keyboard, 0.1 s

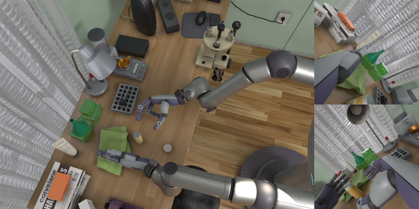R -111 965 356, -50 25 -83, -85 0 52, 62, tips 16 12 137, 26 91 138, 6 91 138, -11 30 88. L -195 951 289, -27 11 96, 94 -20 29, 34, tips 61 -114 82, 33 -159 105, 6 -170 111, -22 -161 105. Camera 1025, -7 91 41, 100 7 0

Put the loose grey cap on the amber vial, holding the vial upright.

R> x1 L> d3 r6 s1 x1
